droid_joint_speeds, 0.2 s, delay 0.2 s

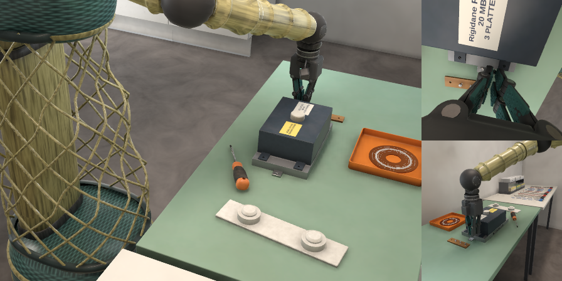R joints 84 12 70 82 -94 -68 -12, 759 121 881, 1 1 -100, -99 11 -1, 8. Torso joints 805. Camera 1088 -1363 1701, -32 78 -54, 92 40 3

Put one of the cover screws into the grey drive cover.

[0.01, 0.00, -0.02, 0.03, 0.00, 0.00, -0.03, 1.00, 0.000]
